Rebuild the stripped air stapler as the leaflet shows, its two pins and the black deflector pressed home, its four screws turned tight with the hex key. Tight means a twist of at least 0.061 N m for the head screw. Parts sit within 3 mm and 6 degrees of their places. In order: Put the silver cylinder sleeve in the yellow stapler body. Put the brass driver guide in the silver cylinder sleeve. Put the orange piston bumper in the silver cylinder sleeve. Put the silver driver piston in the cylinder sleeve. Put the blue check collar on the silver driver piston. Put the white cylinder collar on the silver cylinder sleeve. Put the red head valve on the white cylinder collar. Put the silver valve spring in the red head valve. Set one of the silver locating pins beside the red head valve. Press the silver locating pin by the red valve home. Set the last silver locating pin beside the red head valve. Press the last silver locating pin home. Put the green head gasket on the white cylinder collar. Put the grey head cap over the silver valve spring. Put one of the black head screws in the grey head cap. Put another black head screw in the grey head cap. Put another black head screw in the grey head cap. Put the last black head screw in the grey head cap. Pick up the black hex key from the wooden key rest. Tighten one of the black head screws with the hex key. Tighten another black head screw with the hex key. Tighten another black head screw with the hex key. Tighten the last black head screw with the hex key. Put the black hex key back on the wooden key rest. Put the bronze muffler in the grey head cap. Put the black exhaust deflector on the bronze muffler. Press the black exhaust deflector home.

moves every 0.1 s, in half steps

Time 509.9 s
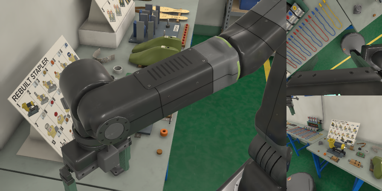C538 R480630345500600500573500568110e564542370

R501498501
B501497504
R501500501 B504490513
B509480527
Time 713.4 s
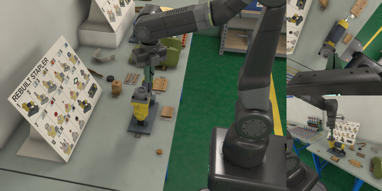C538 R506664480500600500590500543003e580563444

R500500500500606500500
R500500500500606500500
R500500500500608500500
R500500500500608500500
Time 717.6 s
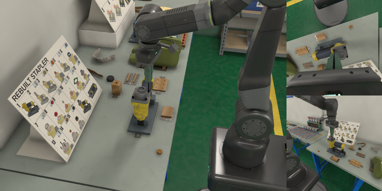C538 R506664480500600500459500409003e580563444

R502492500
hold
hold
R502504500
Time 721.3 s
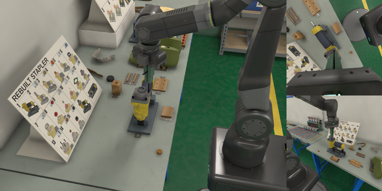C538 R506665480500600500570500429003e580563444

R500492500500554500500
R502488500500500500500
R502490500500448500500
R500496500500412500500
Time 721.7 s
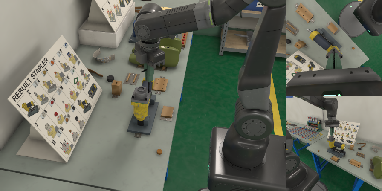C538 R506663480500600500566500425003e581563444

R500500500500396500500
R500500500500394500500
R500500500500394500500
R502500500500394500500
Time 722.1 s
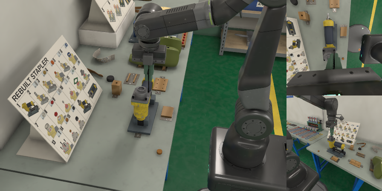C538 R506663480500600500599500485003e581563444

R502500500500394500500
R500498500500394500500
R500498500500394500500
R500500500500394500500
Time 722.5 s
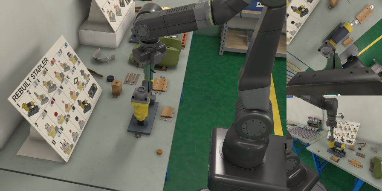C538 R506663480500600500572500569003e581563444

R502500500500394500500
R502500500500394500500
R502500498500394500500
R500500498500394500500
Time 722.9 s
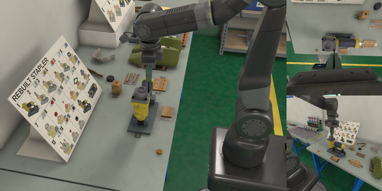C538 R506663480500600500499500600003e581563444

R500500500500394500500
R500498500500394500500
R500498500500394500500
R502500500500394502500
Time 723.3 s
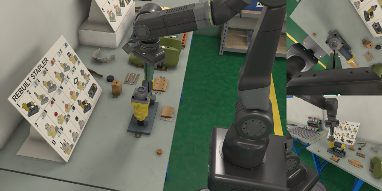C538 R506663480500600500434500575003e580563444

R502500500500394502500
R502498500500394500500
R500500500500394500500
R500500500500394500500
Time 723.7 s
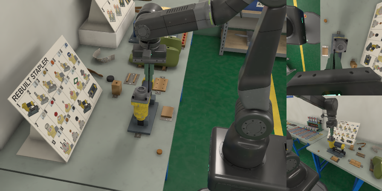C538 R506663480500600500400500494003e581563444

R500500500500394500500
R500500500500394502500
R502500500500394502500
R502498500500402500500
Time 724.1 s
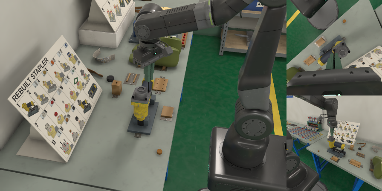C538 R506663480500600500436500423003e581563444

R500502500500440500500
R500506500500480500500
R502506500
R502506498
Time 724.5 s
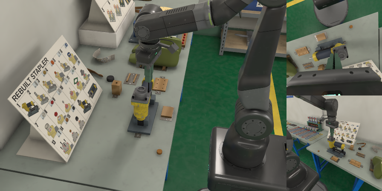C538 R506664480500600500459500409003e580563444

hold
hold
hold
hold
R502500500500544500500
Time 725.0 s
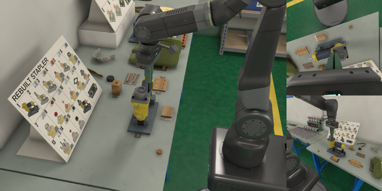C538 R506665480500600500455500411003e580563444

R502500500500590500500
R502500500500606500500
R500500500500608500500
R500500500500608498500
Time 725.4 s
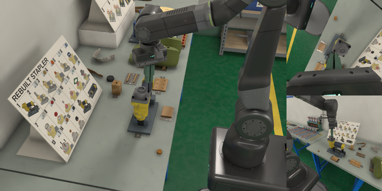C538 R506665480500600500404500471003e580563444

R500500500500608500500
R502500500500608500500
R502500500500606500500
R500500500500606500500
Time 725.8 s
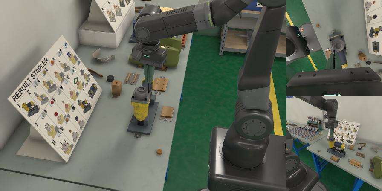C538 R506665480500600500414500550003e580563444

R500500500500608500500
R500500500500608500500
R500500500500608500500
R500500500500608500500
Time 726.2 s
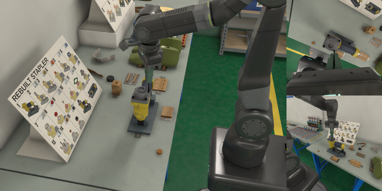C538 R506665480501600500479500598003e580563444

R500500500500606502500
R500500500500606502500
R500500500500608500500
R500500500500608500500
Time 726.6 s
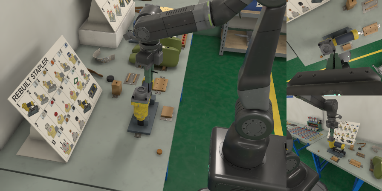C538 R506665480501600500557500582003e580563444

R500500500500608500500
R500500500500608502500
R500500500500608502500
R500500500500608500500
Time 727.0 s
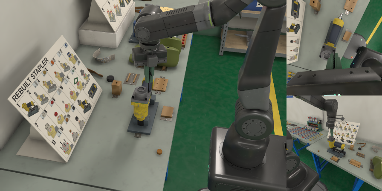C538 R506665480500600500599500514003e580563444

R500500500500608500500
R500500500500606500500
R502500500500606500500
R502500500500608500500
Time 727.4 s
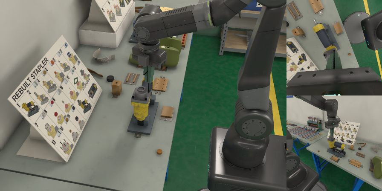C538 R506665480500600500578500437003e580563444

R502498500500600500500
R502494500500554500500
R502488500502500500500
R502488500502448500500
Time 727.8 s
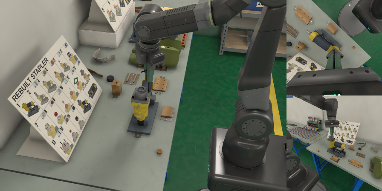C538 R506664480500600500555500416003e581563444

R500496500500410500500
R500500500500396500500
R500500500500396500500
R500500498500396500500
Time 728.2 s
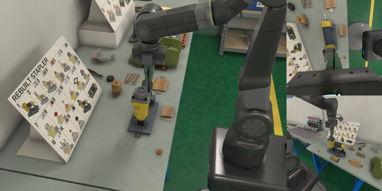C538 R506663480500600500599500485003e581563443

R500500500500394500500
R500500500500394500500
R502498500500394500500
R502498500500394500500
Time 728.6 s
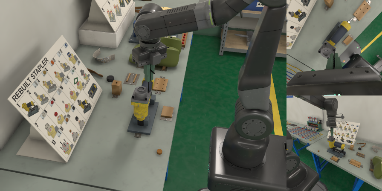C538 R506663480500600500585500553003e581563443

R500500500500394500500
R500500500500394500500
R500500500500394500500
R502500500502394500500
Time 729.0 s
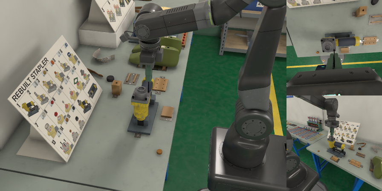C538 R506663480500600500520500598003e581563444

R502500500502394500500
R500498500500394500500
R500498500500394500500
R500500500500394500500
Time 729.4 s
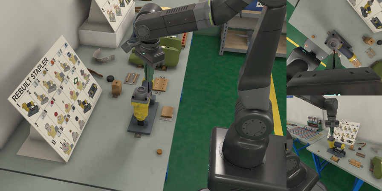C538 R506663480500600500434500575003e581563444

R502500498500394500500
R502500500500394500500
R500500500500394500500
R500500500500394500500
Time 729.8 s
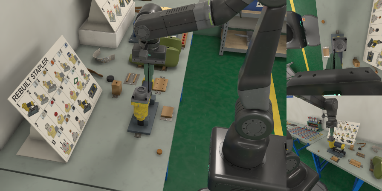C538 R506663480500600500400500504003e580563444

R500498500500394502500
R502498500500394502500
R502500500500394500500
R500500498500394500500
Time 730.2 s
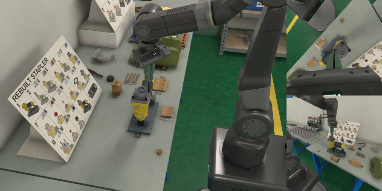C538 R506663480500600500422500438003e581563444

R500500498500400500500
R502502500500438500500
R502504500
R500506500500498500500
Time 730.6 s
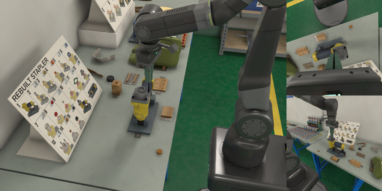C538 R506664480500600500459500409003e580563444

R500506500
R502504500
R502502500
hold
hold
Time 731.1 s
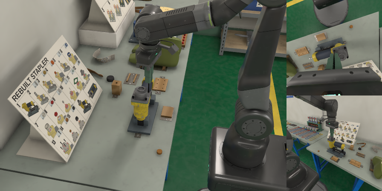C538 R506665480500600500459500409003e580563444

R502500500500544500500
R502500500500590500500
R502500500500606500500
R500500500500608498500
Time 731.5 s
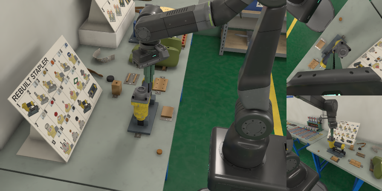C538 R506665480500600500412500452003e580563444

R500500500500608498500
R502500500500608500500
R502500500500608502500
R500500500500606500500
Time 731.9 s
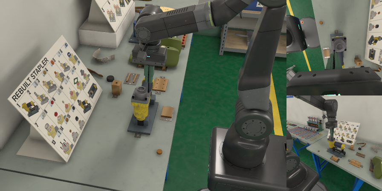C538 R506665480499600500405499532003e580563444

R500500500500606498500
R500500500500608500500
R500500500500608500500
R500500500500608500500
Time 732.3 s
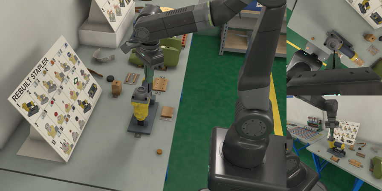C538 R506665480501600500459500591003e580563444

R500500500500608500500
R500500500500608502500
R500500500500608502500
R500500500500606500500
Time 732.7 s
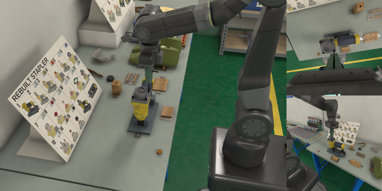C538 R506665480500600500539500592003e580563444

R500500500500606500500
R500500500500608500500
R500500500500608502500
R500500500500608502500
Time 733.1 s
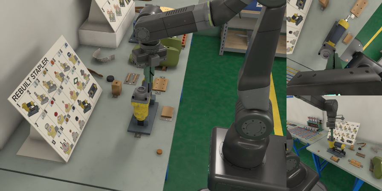C538 R506665480500600500594500534003e580563444

R500500500500608500500
R500500500500608500500
R500500500500606500500
R500500500500606500500
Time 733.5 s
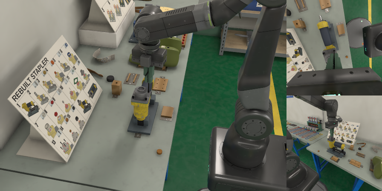C538 R506665480500600500593500463003e580563444

R500500500500608500500
R502498500500600500500
R502492500500554500500
R502488500502500500500
